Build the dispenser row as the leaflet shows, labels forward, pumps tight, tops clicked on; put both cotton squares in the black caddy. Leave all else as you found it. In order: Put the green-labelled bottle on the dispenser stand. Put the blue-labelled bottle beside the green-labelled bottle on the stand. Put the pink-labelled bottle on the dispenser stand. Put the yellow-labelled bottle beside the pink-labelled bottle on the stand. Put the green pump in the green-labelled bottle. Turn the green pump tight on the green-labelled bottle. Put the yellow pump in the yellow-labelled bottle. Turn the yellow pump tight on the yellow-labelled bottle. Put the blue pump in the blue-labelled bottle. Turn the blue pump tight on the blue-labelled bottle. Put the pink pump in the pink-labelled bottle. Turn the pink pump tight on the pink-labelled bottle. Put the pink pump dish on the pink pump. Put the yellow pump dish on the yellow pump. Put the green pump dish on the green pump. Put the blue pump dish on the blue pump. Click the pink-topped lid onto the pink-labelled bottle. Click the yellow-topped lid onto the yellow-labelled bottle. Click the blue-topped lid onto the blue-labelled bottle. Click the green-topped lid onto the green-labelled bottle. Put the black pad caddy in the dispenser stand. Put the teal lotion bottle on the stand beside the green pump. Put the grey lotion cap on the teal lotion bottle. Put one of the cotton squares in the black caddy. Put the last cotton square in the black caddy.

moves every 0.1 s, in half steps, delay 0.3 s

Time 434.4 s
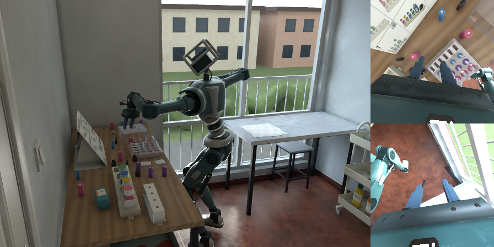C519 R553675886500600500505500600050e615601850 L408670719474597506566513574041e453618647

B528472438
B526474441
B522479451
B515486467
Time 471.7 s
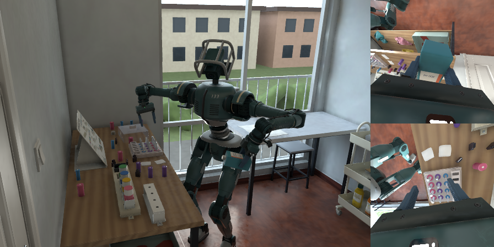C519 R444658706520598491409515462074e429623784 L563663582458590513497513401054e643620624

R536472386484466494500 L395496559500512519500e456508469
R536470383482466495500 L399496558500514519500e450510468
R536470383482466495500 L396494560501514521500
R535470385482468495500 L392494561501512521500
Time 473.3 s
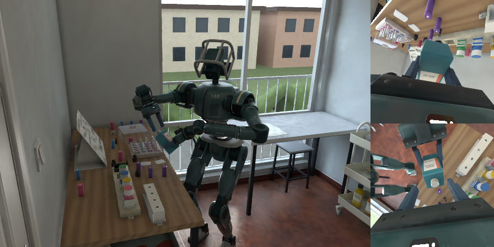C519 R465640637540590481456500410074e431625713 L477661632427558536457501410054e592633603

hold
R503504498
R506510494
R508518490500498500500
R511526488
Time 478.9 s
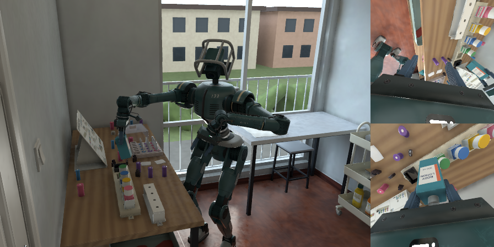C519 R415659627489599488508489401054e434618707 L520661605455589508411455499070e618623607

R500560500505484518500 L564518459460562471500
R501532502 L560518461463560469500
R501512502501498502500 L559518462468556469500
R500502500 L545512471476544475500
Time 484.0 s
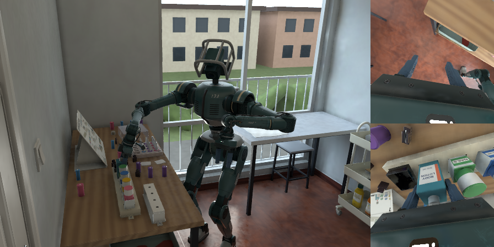C519 R413693629468594490530500405062e435633709 L546669587488597477446513583070e627622612

R500428504500504500500
R494430523501508497500
R487440546500512496490
R476462577498516497500
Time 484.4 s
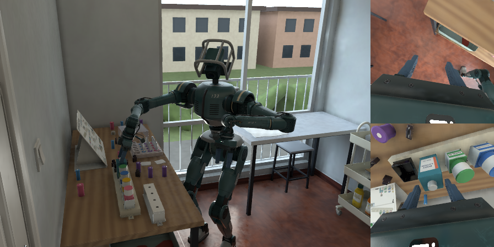C519 R413681629468594490529500404062e433628709 L546669587488597477446513583070e627622612

R471486602500516496500
R466498617500516496500
R467502622500516496500
R467502622500516496500
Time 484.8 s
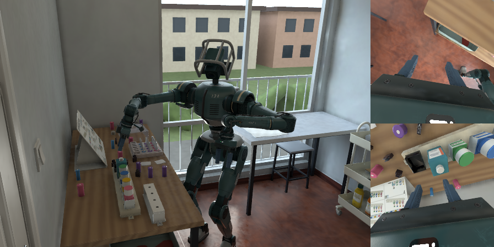C519 R410668638469595492521499402052e428622718 L546670587488597477446513583070e627622612

R467502622501516497500
R466502620501514497500
R466502620501514494500
R468502616501516494500
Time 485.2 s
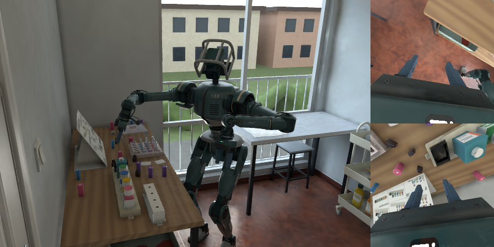C519 R403668664471595495509497400052e422623742 L546669587488597478446513583070e627622612

R469502611501516497500
R467500612501514497500
R468500616501514497500
R467500619501516497500
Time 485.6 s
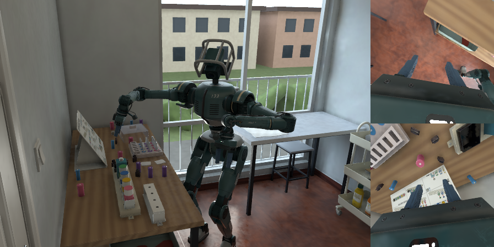C519 R395668690473596498498497400052e423622765 L546669587488597477446513583070e627622612

R466500620501516497500
R466500617501516497500
R466500620502516499500
R466500620502516499500
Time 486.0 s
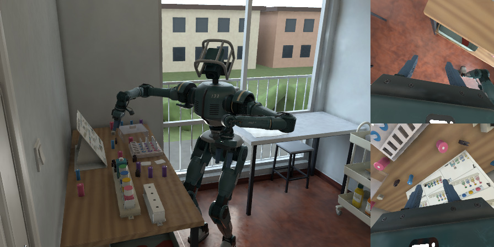C519 R389668712474597500488497401052e430620785 L546669587488597477446513583070e627622612

R466500617501516497500e542492549
R469500613501514497500e539498542 Le501492502
R469500611500514500500
R467500614500516500500
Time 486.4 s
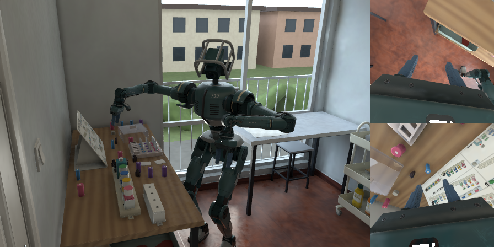C519 R381668741476597504475498403052e439618799 L546669587488597477446513583070e627622612

R468500616502516499500
R466500617502516499500
R466500620502516499500
R466500620502516499500e505504504
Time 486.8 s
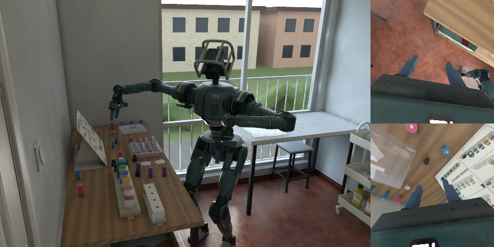C519 R374668766478597506464497407052e447617807 L546669587488597477446513583070e627621612

R465500618503516501500e499508498
R469512606503514501500
R473528591502516499500
R483560559502516499500
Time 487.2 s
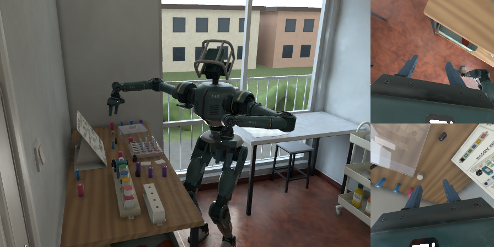C519 R366668792480598509453498412052e449616809 L546669587488597477446513583070e627621612

R491590527503514501500
R498604511503514501500
R501598502500514500500
R502578499500510500500
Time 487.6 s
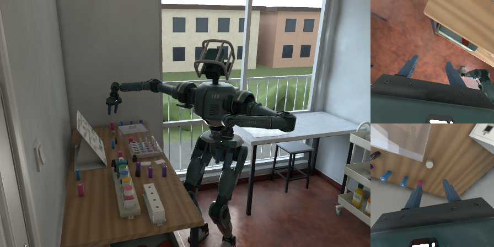C519 R361672811482598511444499417052e446617807 L546669587488597477446513583070e627621612

R500556500501508502500
R500530500
R500510500
R501502497
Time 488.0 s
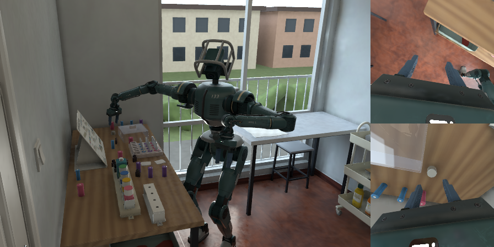C519 R361695813483598514436500423052e442619802 L546669587488597477446513583070e627621612

hold
R500500500
hold
R500500500
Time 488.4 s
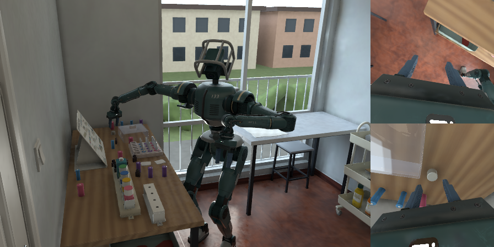C519 R361699813483597515434500425052e441620801 L546669587488597477446513583070e627621612

R499506498
R501516497499500498500
R501526497
R500534500
R498536501500502500500
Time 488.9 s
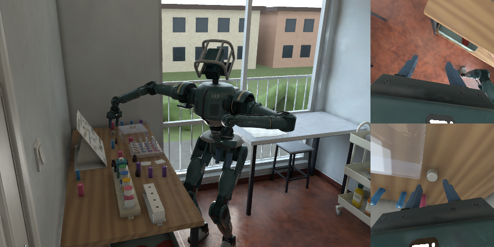C519 R361699813483597515434500425052e440620801 L546669587488597477446513583070e627621612

R498536501
R498534501
R496528505
R496520505
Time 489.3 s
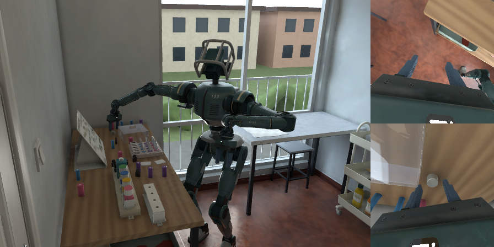C519 R361706813483597515434500425052e438622798 L546669587488597477446513583070e627621612

R497512502
R498506501
R500502500
hold
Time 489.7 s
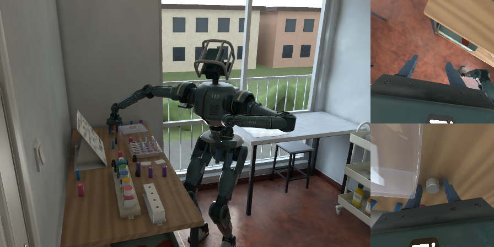C519 R360712813483598515434500425052e435624793 L546669587488597477446513583070e627621612

hold
R500500500500500500464
hold
hold
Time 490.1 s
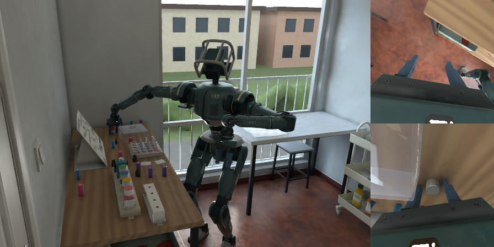C519 R360713813483597515434500425052e434625793 L546669587488597477446513583070e627621612

hold
hold
hold
hold
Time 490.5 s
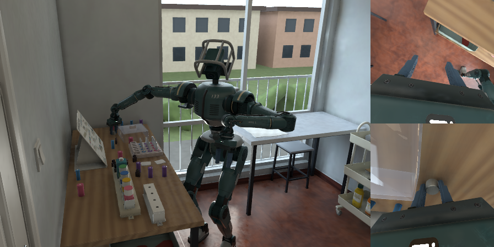C519 R360713813483597515434500425031e434625793 L546669587488597477446513583070e627621612

hold
R500490500
R500476496
R498458482500498500500
R493446464499496498500
R488442437499492498500
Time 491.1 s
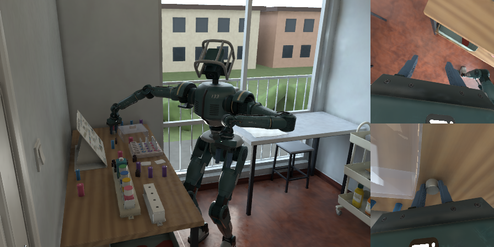C519 R360712813483597515434500425031e435625793 L546669587488597477446513583070e627621612

R486442412500488500500
R484442398500488500500
R481442393500488500500
R481444393500486500500
